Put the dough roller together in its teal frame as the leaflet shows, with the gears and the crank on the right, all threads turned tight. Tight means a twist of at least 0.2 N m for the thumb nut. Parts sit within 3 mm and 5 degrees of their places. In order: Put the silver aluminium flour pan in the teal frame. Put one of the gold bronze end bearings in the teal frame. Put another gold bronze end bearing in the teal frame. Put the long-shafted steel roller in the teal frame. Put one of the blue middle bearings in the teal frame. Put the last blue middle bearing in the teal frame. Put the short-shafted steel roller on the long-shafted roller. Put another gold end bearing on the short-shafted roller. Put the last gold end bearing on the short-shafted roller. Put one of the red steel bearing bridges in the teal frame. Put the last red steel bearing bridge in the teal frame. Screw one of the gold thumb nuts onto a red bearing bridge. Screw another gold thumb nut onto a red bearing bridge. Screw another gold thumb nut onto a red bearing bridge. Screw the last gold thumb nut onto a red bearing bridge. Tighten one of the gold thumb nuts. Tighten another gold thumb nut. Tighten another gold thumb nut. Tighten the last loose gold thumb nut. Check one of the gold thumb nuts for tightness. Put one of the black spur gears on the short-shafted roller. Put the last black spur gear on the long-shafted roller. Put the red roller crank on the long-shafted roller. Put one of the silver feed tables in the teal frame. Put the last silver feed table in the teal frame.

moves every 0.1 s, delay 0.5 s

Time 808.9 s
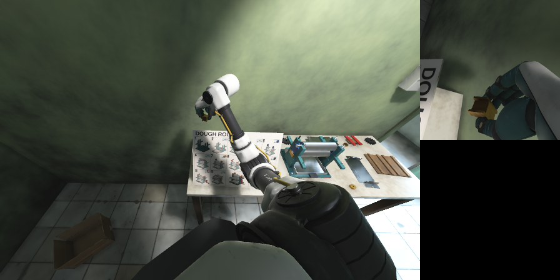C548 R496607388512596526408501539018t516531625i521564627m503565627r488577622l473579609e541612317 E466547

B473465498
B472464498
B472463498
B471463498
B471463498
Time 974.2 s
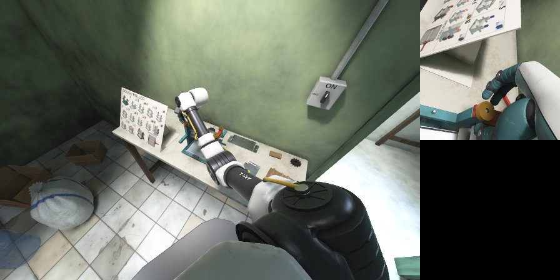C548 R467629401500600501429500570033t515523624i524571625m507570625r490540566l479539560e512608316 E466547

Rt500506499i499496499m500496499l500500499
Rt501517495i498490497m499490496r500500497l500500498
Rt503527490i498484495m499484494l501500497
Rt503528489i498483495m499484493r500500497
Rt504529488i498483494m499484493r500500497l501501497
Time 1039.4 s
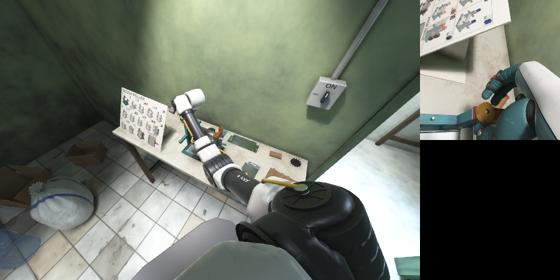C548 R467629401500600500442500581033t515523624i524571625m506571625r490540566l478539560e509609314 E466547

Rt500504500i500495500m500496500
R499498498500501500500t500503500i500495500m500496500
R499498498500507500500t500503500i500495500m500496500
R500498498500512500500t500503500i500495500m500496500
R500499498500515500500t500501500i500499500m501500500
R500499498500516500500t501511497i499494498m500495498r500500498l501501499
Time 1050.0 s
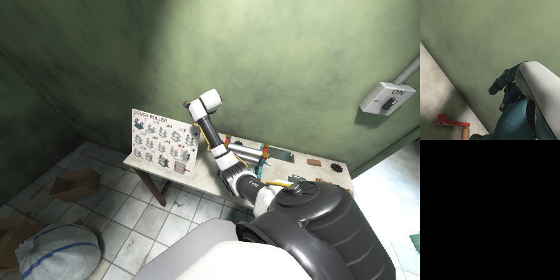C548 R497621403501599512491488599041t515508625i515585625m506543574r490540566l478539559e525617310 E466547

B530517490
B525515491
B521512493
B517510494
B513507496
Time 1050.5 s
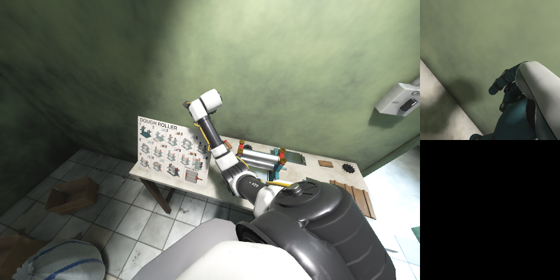C548 R497621403501599512491488599041t515508625i515585625m506543574r490540566l478539559e525617310 E466547

B508505497
hold
hold
hold
hold
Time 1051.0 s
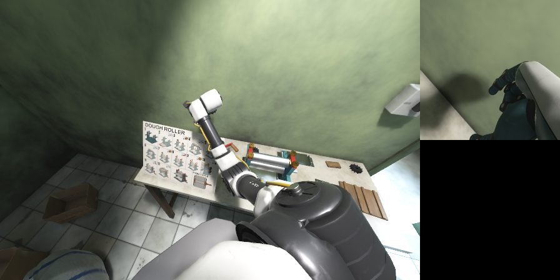C548 R497621403501599512491488599041t515508625i515585625m506543574r490540566l478539559e526617310 E466547

hold
hold
hold
hold
hold
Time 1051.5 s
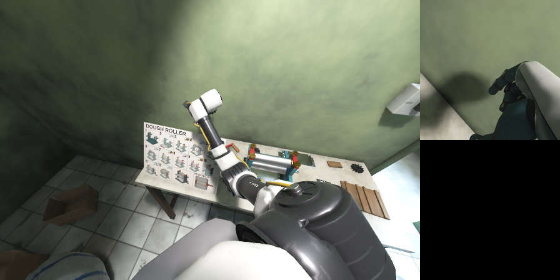C548 R497621403501599512491488599041t515508625i515585625m506543574r490540566l478539559e525617310 E466547

R517497492500494497500
R534498486500487495500
R542505484501483494500
R539513486500482493500
R533516489500481492500
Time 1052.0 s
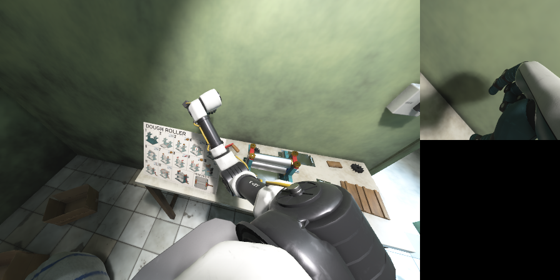C548 R496621403501599512491488599041t515508625i515585625m506543574r490540566l478539559e525617310 E466547

R527515491500481493500
R524514492499481493500
R524513493499482493500
R523512494499482493500
R523512495499482492500
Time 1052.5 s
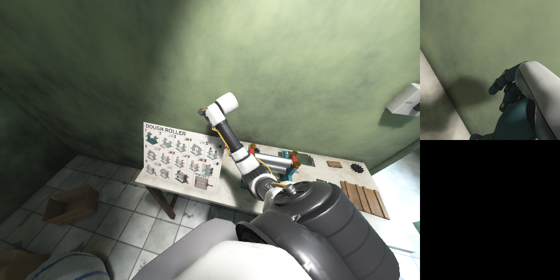C548 R511624398507599513470490595041t515508625i515585625m506543574r490540566l478539559e547618308 E466547

R522512495499481492500
R522513495499481493500
R522513495498482493500
R524513496498482493500
R527514496497482493500
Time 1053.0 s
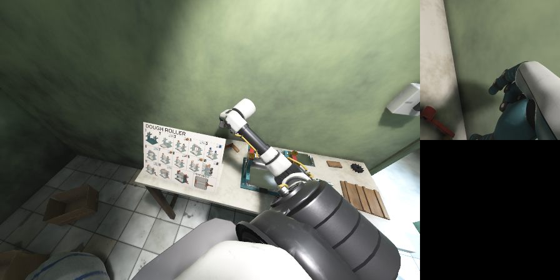C548 R525632395516597516439497580041t515508625i515585625m506543574r490540566l478539559e574610305 E466547

R532517496496483493500
R539522496494488497500
R545524496492494501500
R544522497492502506500m500500501
R539519498492510510500
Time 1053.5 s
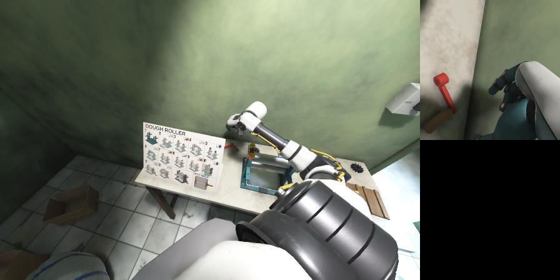C548 R537639393523595520417508555041t515508625i515585625m506543574r490540566l478539559e589597304 E466547

R532516499493514512500
R527514499494515512500
R523514499495515512500
R521515499496515511500
R512510499498509507500
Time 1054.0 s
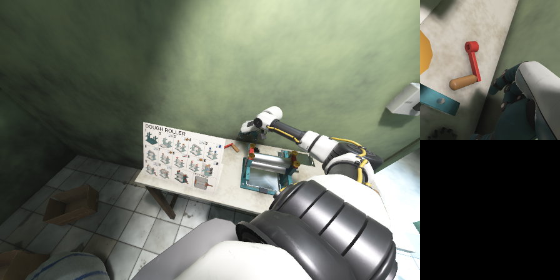C548 R557651392522597514409515539041t516508625i515585625m506543574r490540566l478539559e598582305 E466547

R504503499
hold
hold
hold
hold
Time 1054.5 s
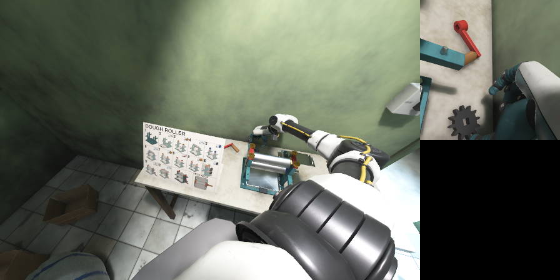C548 R571660392502600501421501561041t516508625i515585625m506543574r490540566l478539559e598581304 E466547

R499510499500501500500
R499522500
R498526499
R498522499
R499519499
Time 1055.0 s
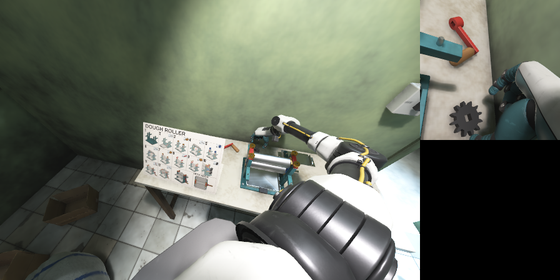C548 R572661392500600500422500563041t516508625i515585625m506543574r490540566l478539559e598582304 E466547

R498517499
R498510499
hold
hold
hold
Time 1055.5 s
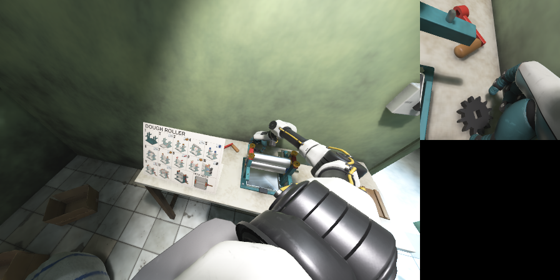C548 R572671392500600500423500564041t516508625i515585625m506543574r490540566l478539559e592593304 E466547

Rt500511500i500488500
hold
Rt500511500i500488500
Rt500498500i500499500
Rt500506499i501492499m500500499r500500499l501500499
Rt501515497i502484496m500500497r500500497l501500497
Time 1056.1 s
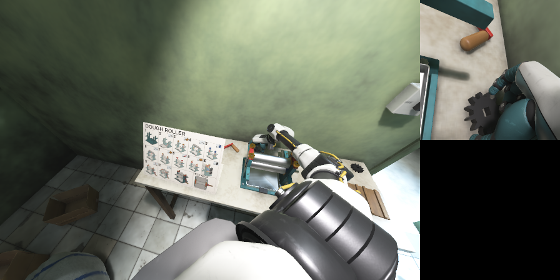C548 R572676392500600500423500564041t516508625i515585625m506543574r490540566l478539559e588597304 E466547

Rt501522496i502479495
Rm501500497r500500497
Rt501522496i502478495m501500497r500500497l501500498
Ri502479495m500500497l501501498
Rm500500497r500500497l500500498
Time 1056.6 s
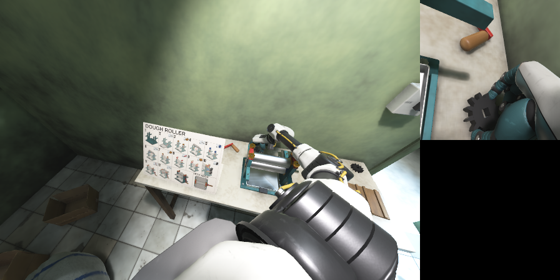C548 R572676392500600500423500564029t515515625i516575626m506543574r490540566l479539559e588597304 E466547

Rm500500497r500500497l500500498
hold
Rm500500497r500501497l500501498
hold
hold
